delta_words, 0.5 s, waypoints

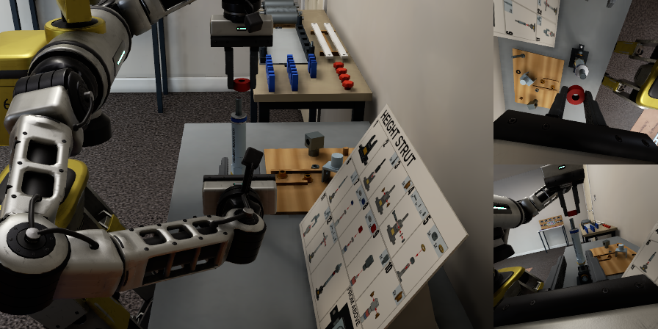R -14 464 886, -2 0 100, 100 0 2, 37. L -10 379 1064, 0 100 1, -100 0 -2, 31. Base. Camera 669, 0 46 89, 100 0 0

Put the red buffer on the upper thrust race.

R right 0 L left 5 up 8 near 20 tipaway 0 close 31
